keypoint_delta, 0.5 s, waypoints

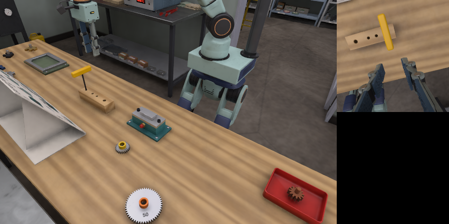R -311 381 878, 0 100 0, -79 0 61, 40. Base. Camera 596, 2 63 78, 100 -3 0

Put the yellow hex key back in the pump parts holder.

done
